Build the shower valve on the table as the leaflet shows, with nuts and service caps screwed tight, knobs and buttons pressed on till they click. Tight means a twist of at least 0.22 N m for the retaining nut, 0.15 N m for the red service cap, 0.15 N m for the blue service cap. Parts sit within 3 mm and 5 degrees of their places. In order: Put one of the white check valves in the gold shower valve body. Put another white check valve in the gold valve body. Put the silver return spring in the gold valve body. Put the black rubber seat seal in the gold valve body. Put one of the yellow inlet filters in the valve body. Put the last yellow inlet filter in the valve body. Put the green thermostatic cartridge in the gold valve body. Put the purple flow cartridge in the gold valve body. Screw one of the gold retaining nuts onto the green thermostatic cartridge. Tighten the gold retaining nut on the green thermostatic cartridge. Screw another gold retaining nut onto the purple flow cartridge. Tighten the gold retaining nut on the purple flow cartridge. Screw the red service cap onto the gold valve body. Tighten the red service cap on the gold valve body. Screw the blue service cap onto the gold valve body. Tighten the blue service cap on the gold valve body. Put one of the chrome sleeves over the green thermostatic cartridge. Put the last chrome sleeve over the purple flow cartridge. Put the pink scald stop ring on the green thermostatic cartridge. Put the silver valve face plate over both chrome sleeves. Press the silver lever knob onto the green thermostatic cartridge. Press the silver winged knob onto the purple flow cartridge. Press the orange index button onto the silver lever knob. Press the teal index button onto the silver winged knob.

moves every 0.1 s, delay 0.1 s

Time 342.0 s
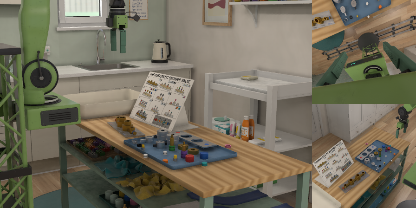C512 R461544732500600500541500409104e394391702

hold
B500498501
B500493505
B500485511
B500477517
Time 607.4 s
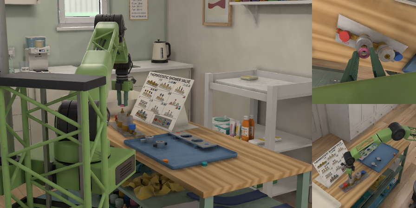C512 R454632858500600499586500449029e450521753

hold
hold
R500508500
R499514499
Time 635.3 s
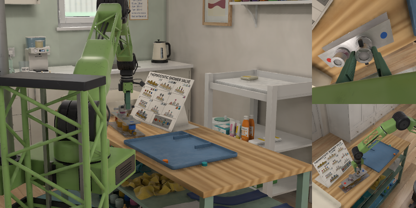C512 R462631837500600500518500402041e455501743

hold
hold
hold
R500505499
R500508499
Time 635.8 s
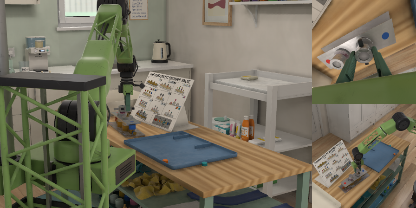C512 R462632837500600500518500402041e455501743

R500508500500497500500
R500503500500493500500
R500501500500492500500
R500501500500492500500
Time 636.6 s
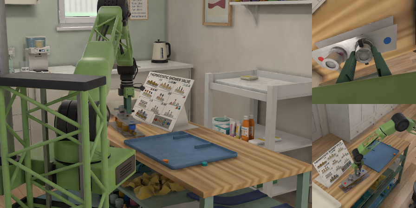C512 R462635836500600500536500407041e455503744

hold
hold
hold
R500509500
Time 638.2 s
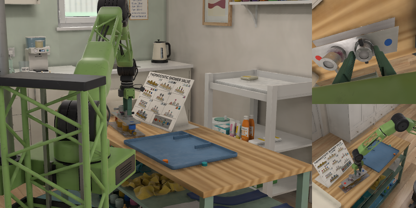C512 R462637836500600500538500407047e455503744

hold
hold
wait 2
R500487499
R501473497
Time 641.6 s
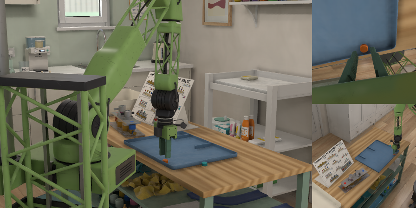C512 R509652705500600500552500415034e510473706

R501508501
R502515501
R502516501
R501510500
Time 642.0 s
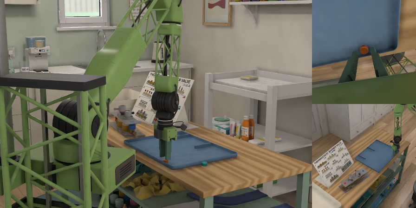C512 R510657706500600500552500415034e512478709

R500505500
hold
hold
R500500500500500500479
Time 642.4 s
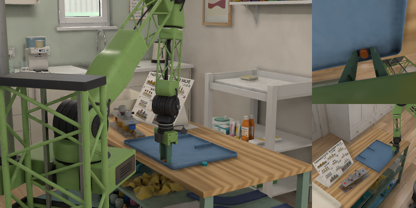C512 R510659706500600500552500415034e513480710

R500500500
hold
hold
hold
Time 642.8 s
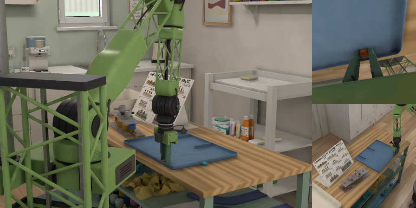C512 R510658706500600500552500415023e513480710

hold
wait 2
R499488501
R498475506
R492467520500498500500
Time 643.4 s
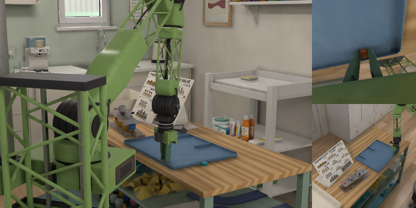C512 R510655706500600500552500414022e510474707

R487468537500497500500
R482473549500496500500
R481480554500496500500
R480486557500496500500
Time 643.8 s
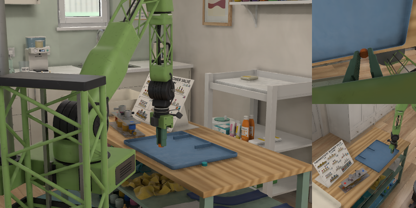C512 R504642723500600500556500417022e494465706

R479488558500495500500
R479488557501495500500
R480489557501496500500
R480489557501496500500
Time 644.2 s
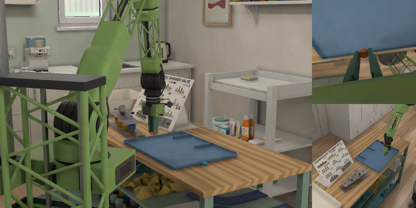C512 R495637747500600500561500421022e481465711

R479489558500495500500
R479489557500495500500
R479489557501495500500
R480489557501495501500
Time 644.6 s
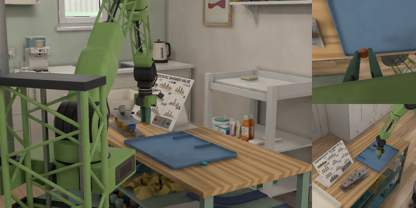C512 R485632772500600499567499425022e471469717

R480489557501495501500
R480490557501495500500
R479489557500495500500
R479489558500495500500
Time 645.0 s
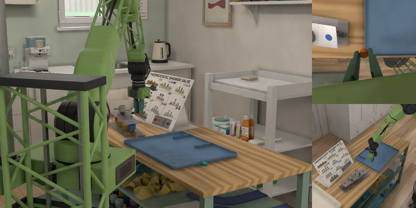C512 R476627797500600500572500431022e464476725

R480489558501495500500
R479489557501495500500
R479489557501495500500
R480490557501496500500
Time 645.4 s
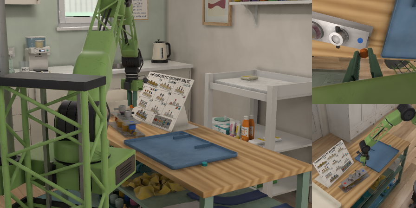C512 R467622822500600499577499437022e457488734

R480490556501496500500
R480494556501496500500
R481500554501496500500
R485510544500497500500
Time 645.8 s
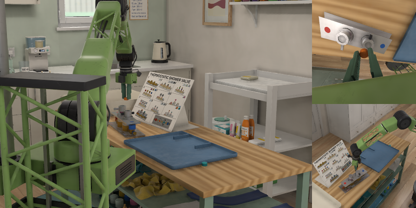C512 R458618846500600499581500441022e452505745

R490518531501498500500
R494521517
R498517506
R500510500
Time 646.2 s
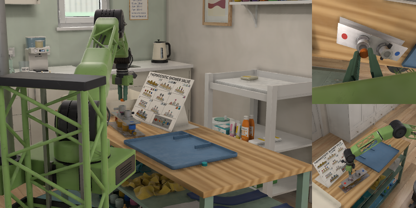C512 R454625858500600500583500444022e450517751

hold
R500500500
hold
R500501500
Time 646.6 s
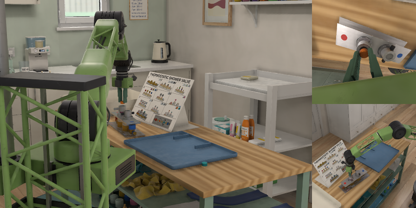C512 R454627858500600500582500443022e450518751

R499503500
R499506500
R500507500
R500505500500498500500
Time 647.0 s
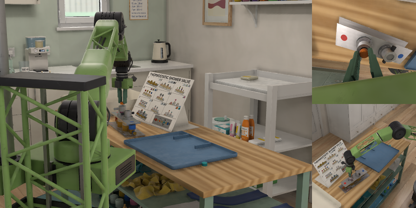C512 R454629858500600500582500443022e450519752

R500503500500493500500
R499503501500489500500
R500502500500487500500
R500502500500486500500
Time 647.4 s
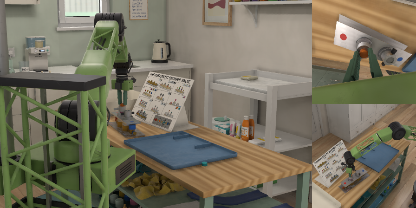C512 R454630858500600500589500454022e450519752

R500502500500489500500
R500502501500493500500
hold
R500501500500499500500
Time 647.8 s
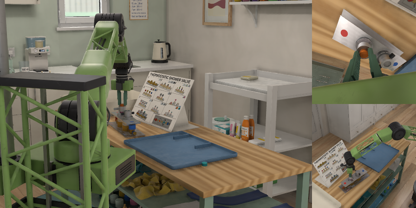C512 R454630858500600500594500467022e450520752

hold
hold
R501505500
R501509500
hold
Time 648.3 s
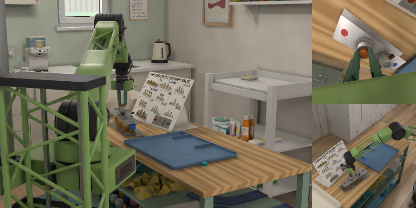C512 R453631857500600500594500467022e450520752

hold
R501503501
R501498501
R501497501
hold
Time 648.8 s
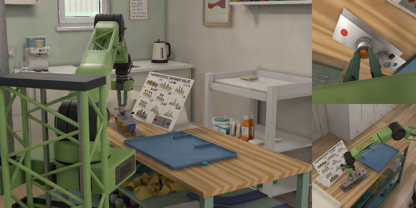C512 R453631857500600500594500467022e450520752

hold
R501497501500500500510
R501497501500500500507
hold
hold
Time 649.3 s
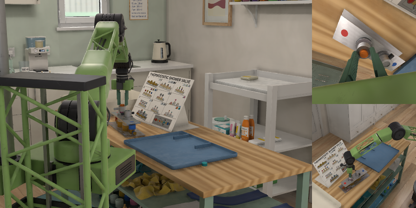C512 R454630858500600500594500467029e450520752

hold
hold
R502488496500499500500
R506477489500497500500
R517475472501495500500
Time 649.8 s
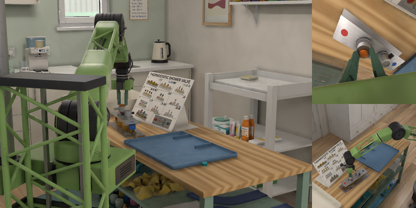C512 R454627857500600499595500468029e451515750

R526485456500493500503
R532493447500491500500
R533499446500490500500
R533503445499490500500
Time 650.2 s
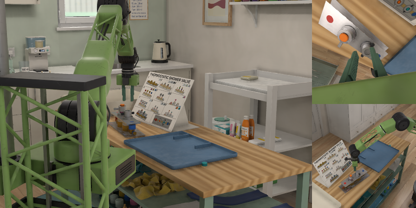C512 R466621838500600501598500479032e458494739

R534504444499490500500
R533504444499489500500
R533503445499489500500
R533503446499490500500
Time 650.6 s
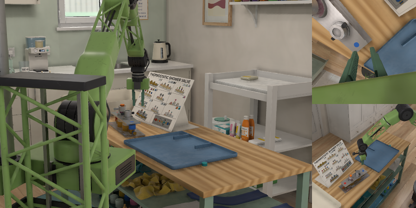C512 R480623814500600500600500495032e468481728

R532504448499491500500
R527503455500493499500
R522503463500495499500
R516502472499496500500
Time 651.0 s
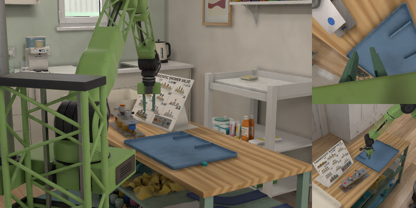C512 R493625793500600501600500507032e476473719

R512502481499497500500
R506501491
hold
hold
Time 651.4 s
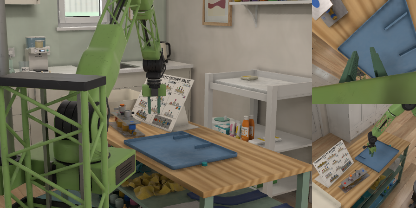C512 R497625786500600500599500511032e478471717

hold
hold
B497497500
B490487499
B481476498
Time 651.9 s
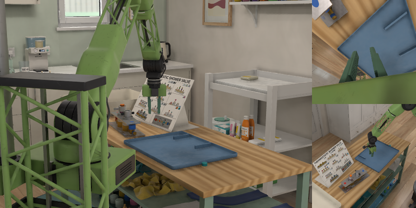C512 R498625785500600500599500511032e480471715

B476471497
B478473498
B487484499
hold
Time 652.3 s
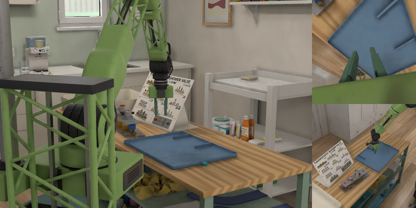C512 R507625772500600500599500510032e488471703

hold
hold
hold
hold
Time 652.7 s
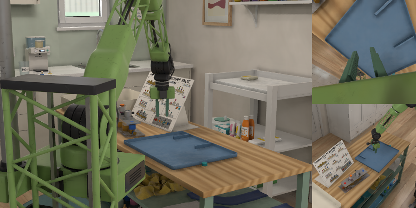C512 R507625772500600500599500510032e487471703

R501501499
R506502490500499500500
R512505479500497500500
R520508467500495500500
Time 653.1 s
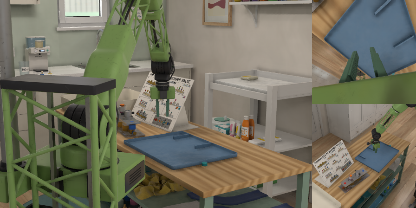C512 R509626769500600500599500512032e490470702

R526511457500494500500
R529512452500493500500
R529512451500491500500
R529512451500491500500
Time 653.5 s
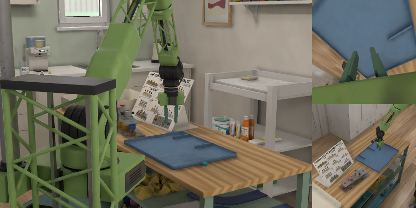C512 R520631751500600500598500521032e500467695

R530512451500491500500
R530513450499490500500
R529513450499490500500
R529513451499491500500
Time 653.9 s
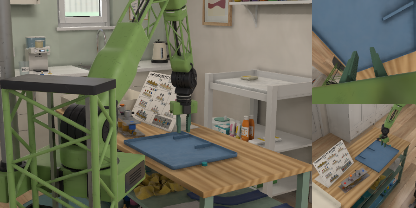C512 R533636729500600500593500535032e513467688

R529514451500492499500
R528517454500492499500
R526519458499493500500
R520521467499494500500
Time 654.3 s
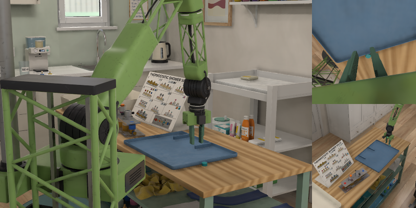C512 R545643709500600501588499547032e528470682

R514523476500495500500
R507521488
R503517496
R500510499
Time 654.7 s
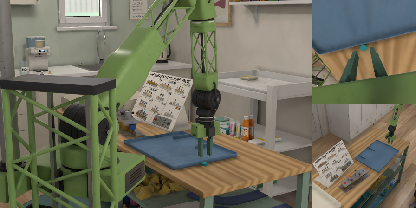C512 R551652700500600500585500552032e536476683

hold
hold
hold
R499507500
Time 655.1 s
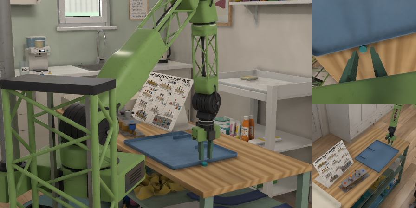C512 R551654700500600500586500552032e537477683

R498514500
R499515500
R500510500
R500504500
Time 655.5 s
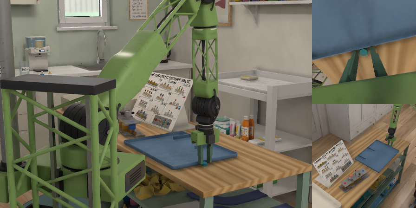C512 R550659700500600500586500552032e539482686

R500502500
hold
R500500500500500500481
hold
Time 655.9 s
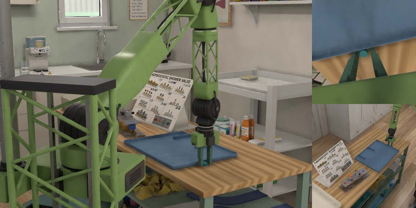C512 R550660700500600500586500552032e539482686

hold
hold
hold
hold
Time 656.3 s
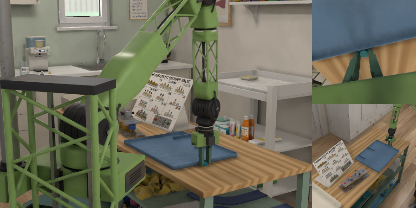C512 R550660700500600500586500552022e539482686

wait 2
R499487500500499500500
R498473503500498500500
R491460513500496500500
R484457525500495500500
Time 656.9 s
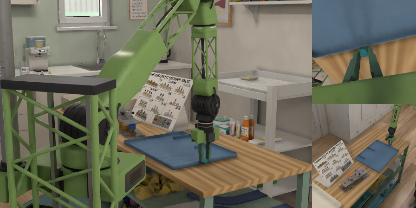C512 R549652701500600500584500554022e533473682

R476463537500494500500
R471473546500493500500
R468484551499493500500
R466489552500493500500
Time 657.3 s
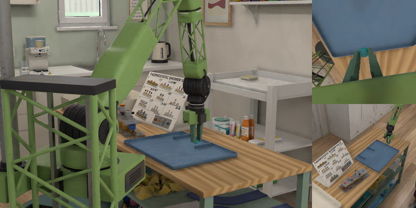C512 R539637718500600500579500561022e515466686

R466491553501492500500
R467492553501492501500
R467491553500492501500
R467492553500492500500
